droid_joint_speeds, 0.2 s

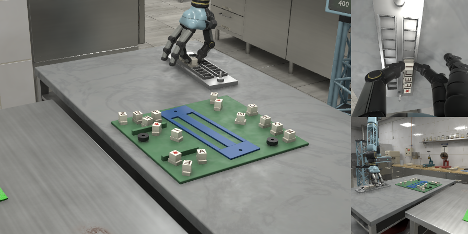R joints 49 43 -3 118 23 16 -52, 435 -453 56, 10 -3 -99, 93 -36 11, 16, tips 0 -22 176, 30 94 176, 0 17 177, -30 94 176. Torso joints 654. Camera 1883 733 702, -68 -60 -42, -66 75 2

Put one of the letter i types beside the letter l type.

[0.01, 0.02, 0.02, 0.00, 0.00, -0.03, -0.01, 0.99, 0.000, 0.000, 0.000, 0.000, 0.000, 0.000, 0.000, 0.000, 0.000, 0.000, 0.000, 0.000, -0.001]
